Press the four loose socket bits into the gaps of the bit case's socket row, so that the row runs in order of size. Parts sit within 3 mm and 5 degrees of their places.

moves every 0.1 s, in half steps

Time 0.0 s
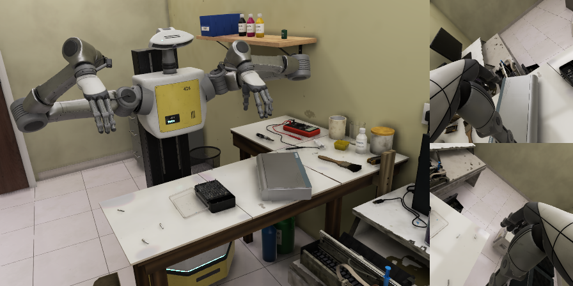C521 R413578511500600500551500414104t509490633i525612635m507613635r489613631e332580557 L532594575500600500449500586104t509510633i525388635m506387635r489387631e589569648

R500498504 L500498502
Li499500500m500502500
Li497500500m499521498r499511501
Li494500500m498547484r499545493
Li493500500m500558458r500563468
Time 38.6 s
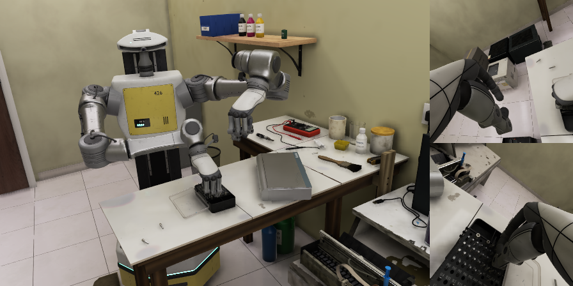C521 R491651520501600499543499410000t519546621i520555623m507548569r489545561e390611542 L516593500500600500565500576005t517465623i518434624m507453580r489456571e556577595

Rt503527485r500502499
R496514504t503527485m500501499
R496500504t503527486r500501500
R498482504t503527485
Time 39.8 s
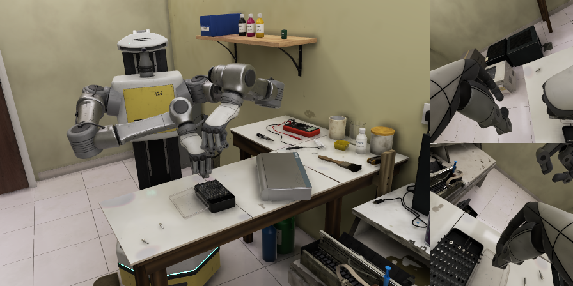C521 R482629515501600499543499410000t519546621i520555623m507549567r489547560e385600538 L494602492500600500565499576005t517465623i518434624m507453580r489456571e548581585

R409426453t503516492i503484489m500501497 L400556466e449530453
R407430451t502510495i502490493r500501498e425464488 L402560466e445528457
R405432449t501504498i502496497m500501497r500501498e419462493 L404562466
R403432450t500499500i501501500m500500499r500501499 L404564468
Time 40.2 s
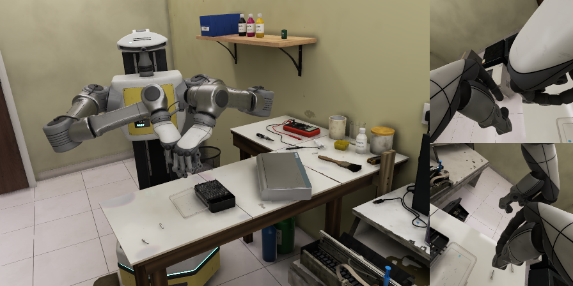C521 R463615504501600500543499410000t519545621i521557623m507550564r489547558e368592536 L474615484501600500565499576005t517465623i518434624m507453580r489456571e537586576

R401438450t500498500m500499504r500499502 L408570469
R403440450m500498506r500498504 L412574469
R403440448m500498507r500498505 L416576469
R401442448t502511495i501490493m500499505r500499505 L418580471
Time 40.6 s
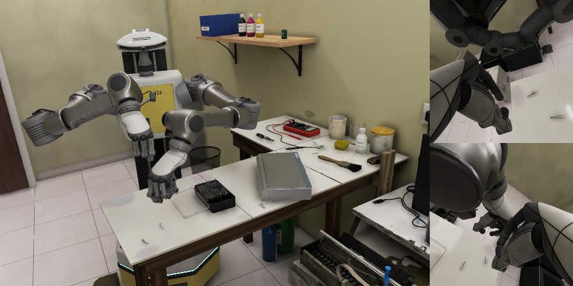C521 R443602493501600500543499410000t519543621i521557623m507548570r489545562e352586536 L456630477501600501565499576005t517465623i518434624m507453580r489456571e523594568

R401446448t505521489i504481485r500500502 L424584472
R403452450t505523487i504479483m500501498r500501498 L432588476
R419466459t503516492i503485490m500500497 L451574483
R442480471t502510496i503491495m500500497r500501497 L469554490
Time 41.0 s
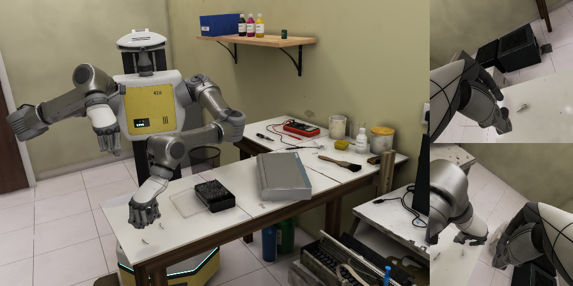C521 R424594483501600500543500410000t519546620i520555621m507548569r489546562e340582539 L443647472501600500565499576005t517465623i518434624m507453580r489456571e510602564

R471490486t498490502i499509503m500499510r500497509 L490528497
Rt499493502i498506503r500497510 L498510502
hold
Rt499497501
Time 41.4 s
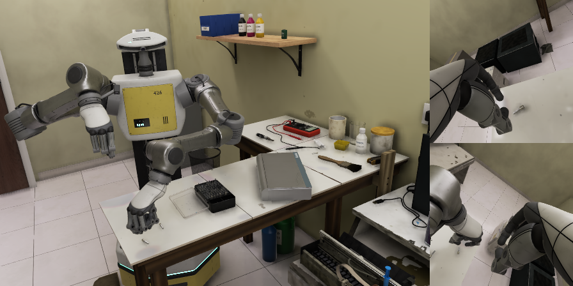C521 R422594482501600500543500410000t518539621i520562624m507547579r489543571e338582540 L442649472500600500565500576005t517465623i518434624m507453580r489456571e508605564

Rt500499501i500499500
Rt500500501i500498500
R502498504i499497500 L502498502
R504498504t500503500i499497500 L504498502
Rt501503500i500497500
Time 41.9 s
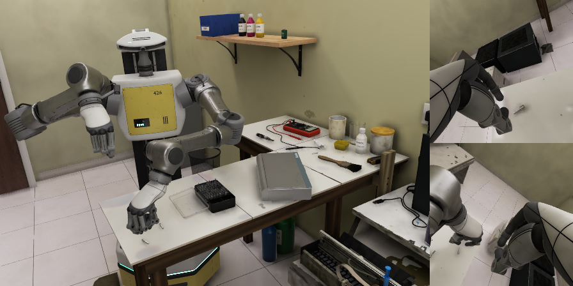C521 R422594482501600500543499410000t518539622i519559624m507547580r489543571e338582540 L442649472500600500565500576005t517465623i518434624m507453580r489456571e508605564

Rt500504500
Rt500504500
Rt501504500
Rt502510496i502490494m500500499r500500499 L500508504500498502500
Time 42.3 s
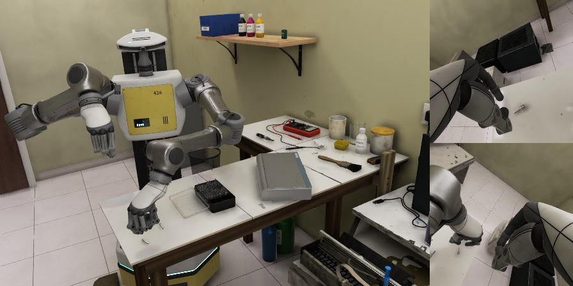C521 R422594482501600500543499410000t518543623i520557624m507547580r489543571e338582540 L442649472500600500565500576005t517465623i518434624m507453580r489456571e508605564

Rt504520489i504479485m500500496r500500497 L498526506
Rt505523487i505477483 L498538506500496500500
Rt504516492i503484489m500500497r500500497 L498538504
Rt502510496i502490494m500500497r500500497 L500532504e494516500
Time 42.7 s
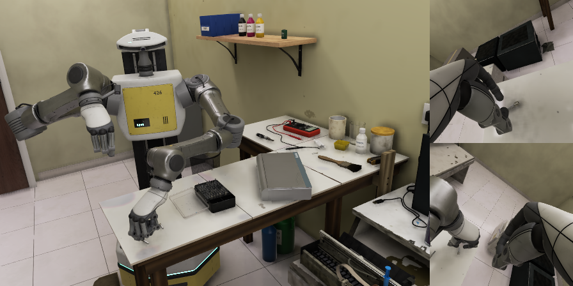C521 R422594482501600500543499410000t519545621i520555622m507547576r489543568e338582540 L442656472500600500563500578005t517465623i518434624m507453580r489456571e508609564

Rt501503498i502496497m500500497r500500497e502494500 L500526502e496510502
Rt500498500i501502500m500500497r500501497 L500518502
Rt500498500m500500497r500501497 L500508502
R502500504m500500497 L500504504
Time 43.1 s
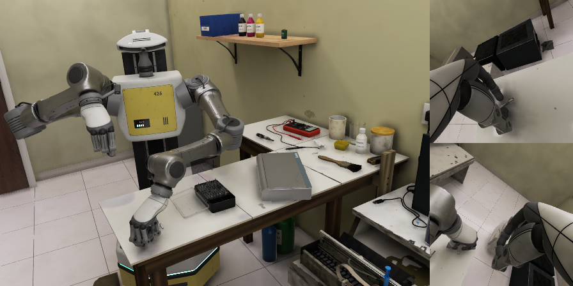C521 R422594482501600500543499410000t519543621i521557623m507548572r489544564e338581540 L442661472500600500563500578005t517465623i518434624m507453580r489456571e508610565

Rt501504499i500496498m500500499r500501500 L502502502
Rt503515493i503486490m500500501
Rt505524487i505478483m500500501r500501500
Rt499494502i500506503m499500509r500498508
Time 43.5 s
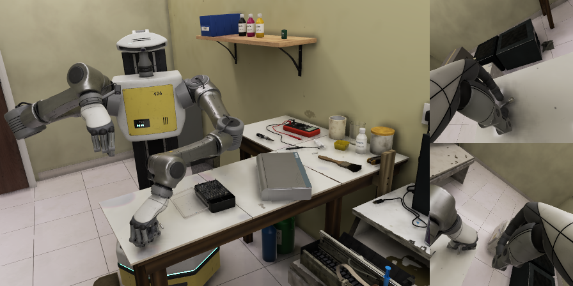C521 R422594482501600500543499410000t519545620i520555621m507547571r489545564e338581540 L442661472500600500563500578005t517465623i519434624m507453580r489456571e508610565

Rt499495502i500505503
Ri500505503r500499506
Rt500499501 Lt501496499i500503500
Lt501494499i500505500
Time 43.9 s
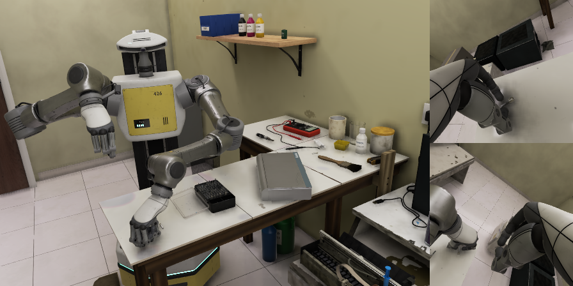C521 R422594482501600500543499410000t518541622i520560624m506547580r489543571e338581540 L442661472500600500563500578004t517464623i519435624m507453580r489456571e508611565

Rt500501501i499501500 L500502504t501494500
Rt500502500i499505500 Lt501496500i501505500
Rt500503500 Lt501496500i501504500
Rt500499500 Lt501495500i501504500
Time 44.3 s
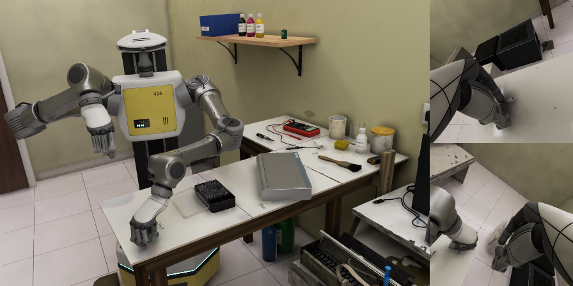C521 R422594482501600500543499410000t518542622i519564624m506547580r489543571e338581540 L442661472500600500563500578000t518458622i520441623m507453580r489456571e508611565

Rt502509496i502491495m500500498r500500499 Li500504500
Rt504519490i504481487m501500496r500500497 Lt500499500i499500500
Rt505526485i505477482 L502498502t500497498i500503498m500500498r500500498
Rt504519490i504484488m500500497r500500497 L502492502t500496498m500500496r500500497
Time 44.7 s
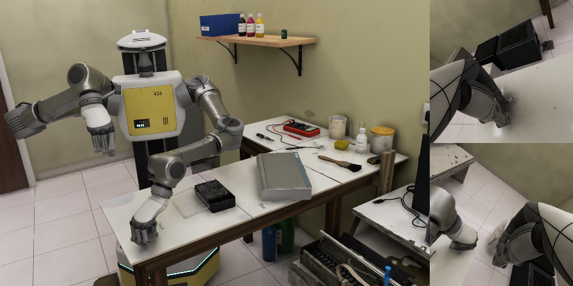C521 R422594482501600500543499410000t520548619i520558619m507548576r489544569e338581540 L442661472500600500563500578000t519456622i519442623m507453579r489456571e508611565

Rt503512494i503490494m500500497r500500497 L500486502t501495498i501505498r500500497
Rt501506498i502495498m500500497r500500497 L500480504t500495498m500500497r500500497
Rt500500499i499501500m500500497r500501497 L500476504t500495498m500500497r500500497
Rt499494502i496507503m500500497r500501497 L500470502t500495498m500500497r500500497
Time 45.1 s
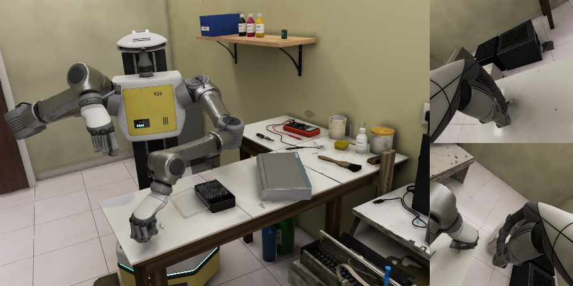C521 R422594482501600500543499410000t519548619i522559620m507548573r489544565e338581540 L442658472500600500563500578000t519456622i520442623m507453575r489456567e508609564

Rt498493502i497507503m500500497r500501497 L500468502t500495498m500500497r500499497
R500498502m500501497r500501498 L502466502t500495498m500500497r500499497
Rt501507497i501491496m500500501r500501500 L502472504
Rt504520491i504479488m500500501 Lt500495498m500499498r500499498
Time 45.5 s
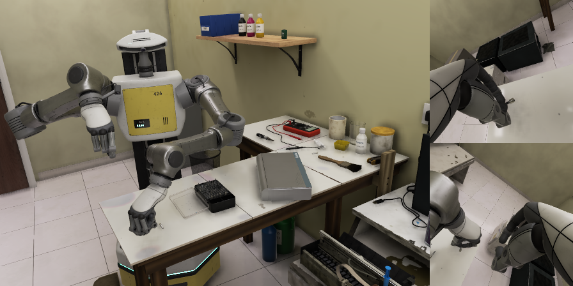C521 R422594482501600500543499410000t519543621i520564622m507548570r489545562e338581540 L442652472500600500563500578000t519456622i520442623m507453571r489455563e509606564

Rt505525487i505475484m500499500r500501500 L500494502
Rt504518491i504483490m500500497r500501497
Rt502511495i502489494
Rt501506497i502494497m500500497
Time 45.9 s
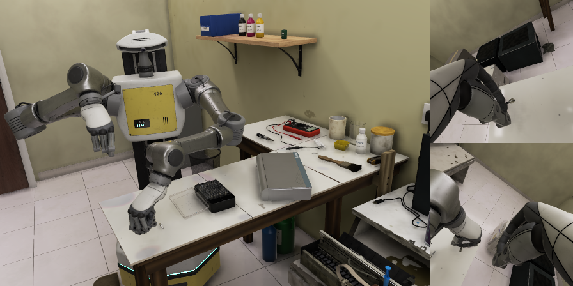C521 R422594482501600500543499410000t520548619i520558619m507548569r489546561e338581540 L442651472500600500563500578000t519456622i520442623m507452570r489455562e509606564

Rt500499500i501500501m500501497r500501498
Rt499494502i500506503m500501497r500501498
Rt499493502i499507503m500501500r500501499
Rm500500503r500499503
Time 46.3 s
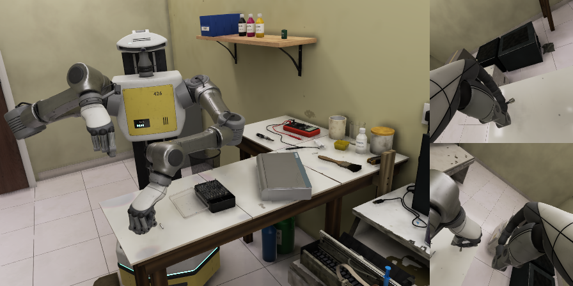C521 R422594482501600500543499410000t519543620i520563622m507549566r489547559e338581540 L442651472500600500563500578000t519456622i520442623m507452570r489455562e509606564

Rt501508497i501492496m500499506r500498505
Rt504520491i503479488r500498504
Rt505525487i504475484m500500501r500500501
Rt504518491i504484490m500501497r500501497
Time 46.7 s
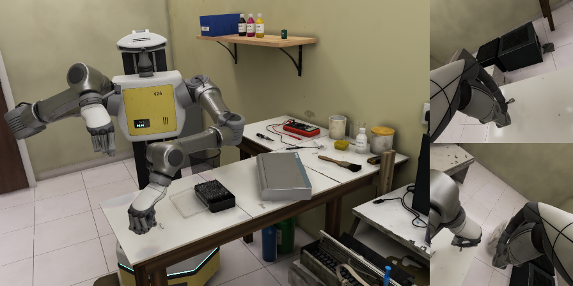C521 R422594482501600500543499410000t519547619i520557619m507548571r489545563e338581540 L442651472500600500563500578000t519456622i520442623m507452570r489455562e509606564

Rt502512495i502489494m500500497
Rt501506498i502495498m500500497
Rt500499500i501500501m500501497r500501498
Rt499494502i500506503m500501497r500501498
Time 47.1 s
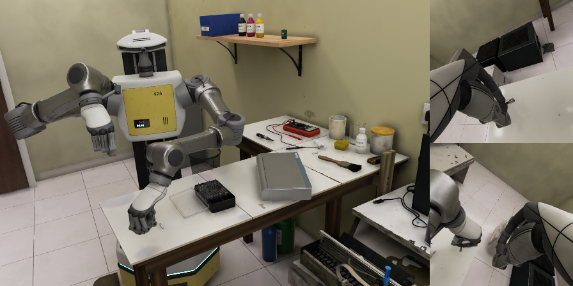C521 R422594482501600500543499410000t519546619i521558620m507548567r489547560e338581540 L442651472500600500563500578000t519456622i520442623m507452570r489455562e509606564

Rt499493502i499507503m500501499r500501499
R508486506t499494502i499507502m500500502r500500501 L503490512504496504500
R519468513500498500500t499494501i499505501m500498507r500498505 L506476528510488507500
R537452524500496500500t499493501i498505501m500499508r500497510 L511460547517478513500
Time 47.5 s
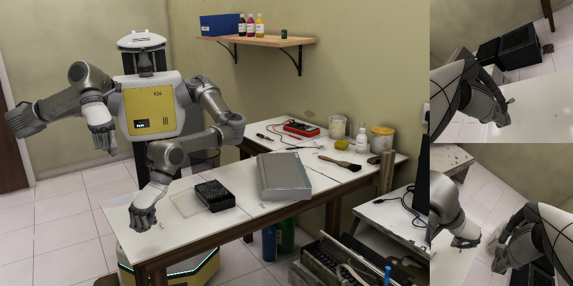C521 R424591483501600500544500410002t518538621i520566623m507548568r489547560e339579539 L442649475498600503560499580000t519456622i520442623m507452570r489455562e511605564

R556442533500494502500m500499511r500498507 L516448563523470519500
R572446540500492502500m500499508r500499506 L524444573527466524500
R581458545500492500500t500499500i500500501r500499504 L531446576528464526500e570496534
R585474547500492500500t500501500i500499500m499500502 L535450580526464529500
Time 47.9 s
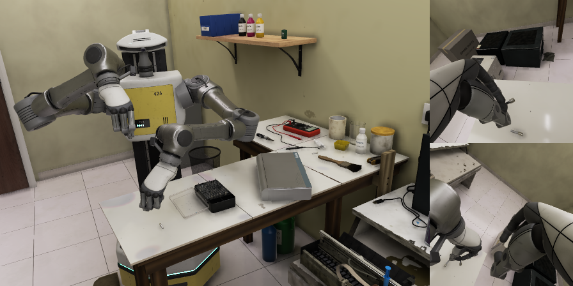C521 R437581490500600500548500412009t517533622i518569624m507547579r489544569e350572538 L446639489480596517541492591000t519456622i520442623m507452570r489455562e524604570

R587484547500492500500i500498500 L539452580524464529500
R587496549500492500500 L543456580522464531500
R587506549500492500500t500501500 L547458579520464533500
R585516549500492500500 L553464579518466533500t500495498
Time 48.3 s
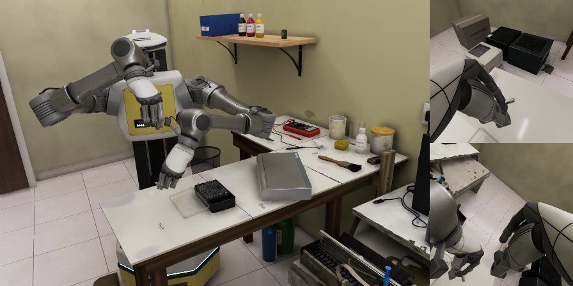C521 R455580500500600500553501415007t517534622i519568624m506547580r489543571e364570537 L453629505454586521518485597000t519456622i520442623m507452570r489455562e541607582

R583524547500492498500 L559466579516466533500t500495498
R581532545498492498500e556512501 L563472576514466535500t500495498
R577540544500492500500 L566476574512466537500t500495498
R573546544500492500500 L572480570510464537500t500495498
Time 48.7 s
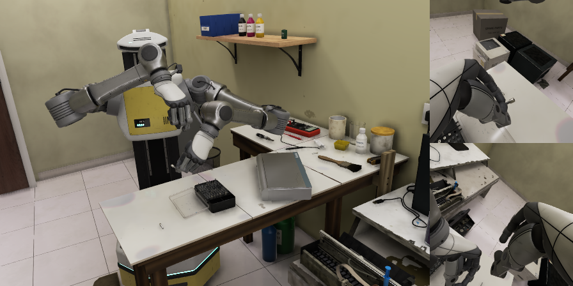C521 R473587509499600500558500418007t517535622i519568624m506547580r489543571e376572537 L465623520430570514498479598000t519456622i520442623m507452570r489455562e557612601

R569556542500492498500 L578486568508464536500t500495498
R562562538500492498500t500501500 L583494557504466536500t500495498
R556568537500492498500 L587502545500466538500t500495498
R552574533500492500500 L590512525498464538500t500495498
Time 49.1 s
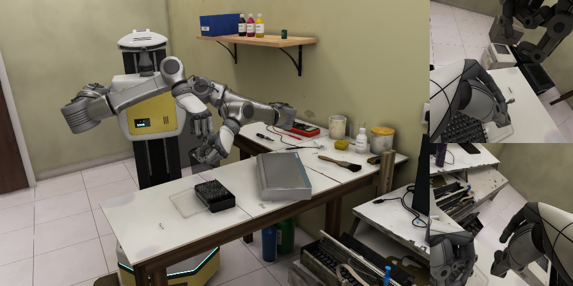C521 R487600517500600500562500422006t517535622i519568624m506547580r489543571e386579538 L482620531413550495479473594000t519456622i520442623m507452570r489455562e569617628

R546580529500492500500 L588522499496464536500t500495498
R533572524500492500500 L573526482496470532500t500495498
R521556515500494498500 L547524475495478524500t500495498
R509532510 L523514479497486514500t500495498
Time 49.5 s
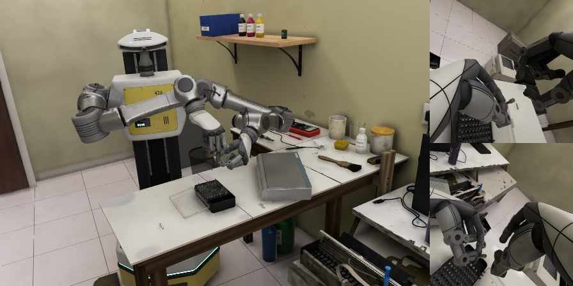C521 R495614522499600500566500425006t517535622i519568624m506547580r489543571e391588539 L497624528408529475467469589000t519456622i520442623m507452570r489455562e569626643

L507504490t500495498
Lt500495498
L498500502500498500500t500495498
Lt500495498
